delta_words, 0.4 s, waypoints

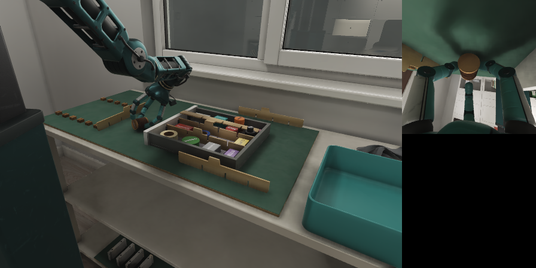R -219 362 867, -54 76 -36, 34 -19 -92, 48, tips 0 -30 152, 26 15 154, -32 18 153. Base. Camera 407, 0 43 90, 100 -1 0

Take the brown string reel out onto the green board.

R down 1 open 1t500499500i501500500m500500500 B500500500
